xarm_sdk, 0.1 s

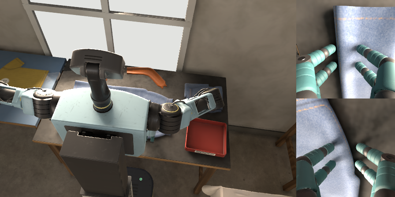R 224 -159 775, 4 0 -100, -100 1 -4, 37, tips 19 -27 131, 19 26 131, -19 26 131, -19 -27 131. L 202 286 776, 5 0 -100, 100 0 5, 35, tips 19 26 131, 19 -25 131, -19 -25 131, -19 26 131. Base. Camera -410 -199 2048, 57 5 -82, 12 -99 2
right.set_servo_cartesian([224.2, -159.4, 775.5, -177.5, 0.1, -90.4])
right.set_gripper_position(284)
right.move_thumb(18.6, -27.2, 131.0)
right.move_index(18.6, 26.3, 130.6)
right.move_middle(-18.6, 26.3, 130.7)
right.move_ring(-18.6, -27.2, 131.1)
left.set_servo_cartesian([201.6, 285.6, 775.6, 177.3, 0.0, 89.9])
left.set_gripper_position(267)
left.move_thumb(18.6, 26.3, 131.1)
left.move_index(18.6, -25.1, 130.7)
left.move_middle(-18.6, -25.0, 130.7)
left.move_ring(-18.6, 26.4, 131.3)
base.move(0.0, 0.0, 0.0)

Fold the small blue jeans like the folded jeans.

right.set_servo_cartesian([226.7, -159.1, 772.4, -177.3, 0.1, -90.4])
right.set_gripper_position(152)
right.move_thumb(18.6, -22.2, 131.0)
right.move_index(18.6, 22.3, 130.6)
right.move_middle(-18.6, 22.3, 130.7)
right.move_ring(-18.6, -22.3, 131.1)
left.set_servo_cartesian([204.1, 285.8, 772.3, 177.3, 0.0, 89.9])
left.set_gripper_position(129)
left.move_thumb(18.6, 21.3, 131.1)
left.move_index(18.6, -21.0, 130.7)
left.move_middle(-18.6, -21.0, 130.7)
left.move_ring(-18.6, 20.4, 131.3)
base.move(0.1, -0.1, 0.0)
